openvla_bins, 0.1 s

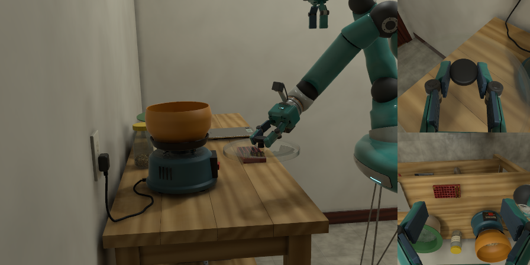R 392 -342 1434, 5 97 23, 6 23 -97, 96. L 169 19 1168, -64 60 -49, -68 -14 72, 36. Camera 1331, -4 -97 -23

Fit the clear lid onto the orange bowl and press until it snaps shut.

128 128 128 128 128 128 255 124 110 126 128 136 130 69
